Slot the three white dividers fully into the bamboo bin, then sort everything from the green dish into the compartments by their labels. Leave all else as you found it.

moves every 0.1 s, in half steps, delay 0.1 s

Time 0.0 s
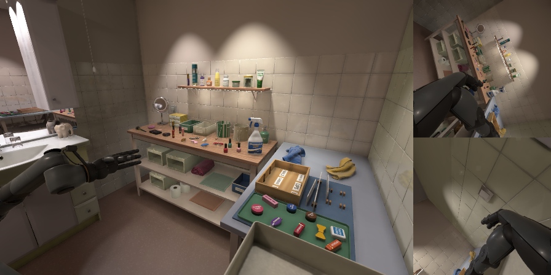C518 R535575288527493596593478472096t517487622i529606624m506607625r482607621e458662260 L431571412596486526521470407096t517513622i529394624m506393625r482393621e313609380

hold
R500498500 L500498500
R500492500e500492500 L500492500e500492500
R500484500e498482501 L500482500e500482500
R500474500e498474501 L500474500e500474500
R500466500e498466501 L500466500e500466500
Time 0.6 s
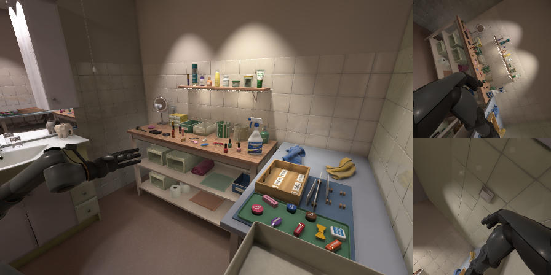C518 R535573288527494596594478472096t517487622i529606624m506607625r482607621e458659260 L431568412596486526521470407096t517513622i529394624m506393625r482393621e313606380

R500460500e498460501 L500460500e500460500
R500454500e503456498 L499454498e501456502
R500446500e510454490 L499446498e502452503
R499448498e508454491 L500448500e502452503
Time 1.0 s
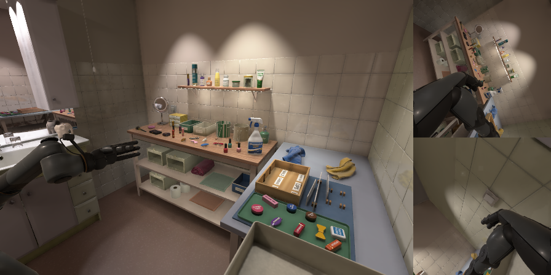C518 R535563288527494596594478472096t517487622i529606624m506607625r482607621e459649259 L430559412596486526521470407096t517513622i529394624m506393625r482393621e313597380

R499454498e505456496 L500454500e501454502
R500460500e498460501 L500462500e500460500
R500460500e497460502 L500460500e500460500
R500458500e498458501 L500460500e500458500
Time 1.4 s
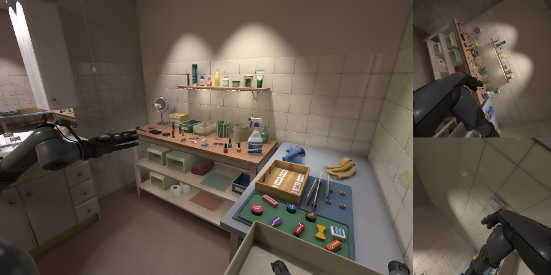C518 R535554288527494596594478472096t517487622i529606624m506607625r482607621e459642259 L431550412596486526521470407096t517513622i529394624m506393625r482393621e313589380

R500456500e500458500 L500456500e500458500
R500460500e498458501 L500460500e500458500
R500458500e500458500 L500458500e500458500
R500458500e498458501 L500458500e500458500
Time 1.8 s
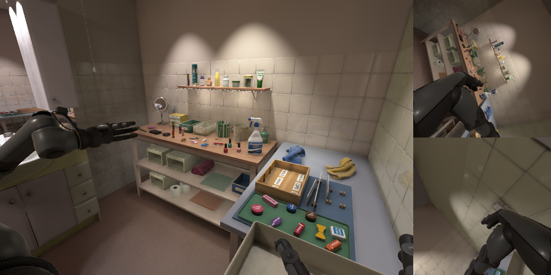C518 R535544288527494596594478472096t517487622i529606624m506607625r482607621e459631259 L431540412596486526521470407096t517513622i529394624m506393625r482393621e313578380

R500456500e500458500 L500456500e500458500
R500458500e498458501 L500458500e499458498
R500458500e500458500 L500456500e500456500
R500460500e498458501 L500458500e500458500
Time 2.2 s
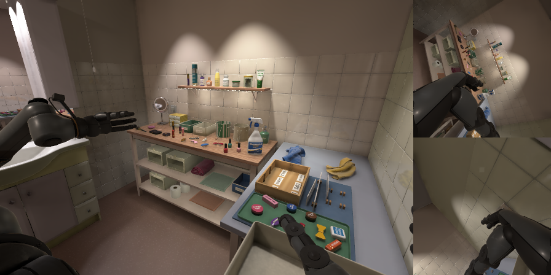C518 R535536288527494596593478472096t517487622i529606624m506607625r482607621e459624259 L431532412596486526521470407096t517513622i529394624m506393625r482393621e313571380

R500460500e498460504 L500462500e499460498
R500458500e500458503 L500460500e499460498
R500456500e500458500 L500456500e500458500
R500456500e500458497 L500456500e500456500
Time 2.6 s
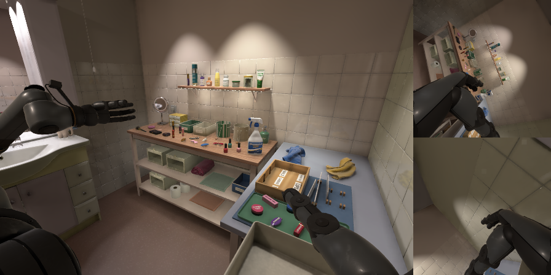C518 R535527288527493596594478472096t517487622i529606624m506607625r482607621e459615259 L431523412596486526521470407096t517513622i529394624m506393625r482393621e313562380

R500458500e500458500 L500458500e500458500
R500460500e498458501 L500458500e499460498
R500458500e500458500 L500458500e500458500
R500460500e498460501 L500460500e499458498
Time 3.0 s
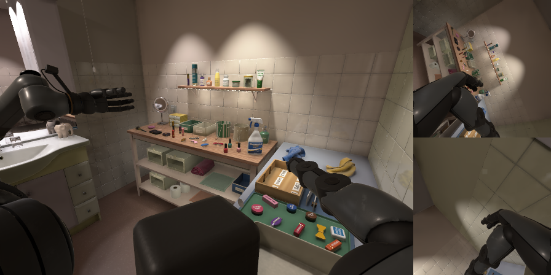C518 R535518288527494596594478472096t517487622i529606624m506607625r482607621e459606259 L431514412596486526521470407096t517513622i529394624m506393625r482393621e313553380

R500458500e500460500 L499458498e499458498
R500458500e500458500 L499458498e500460500
R499458498e500458500 L500458500e500460500
R499460498e497460502 L500460500e499460498
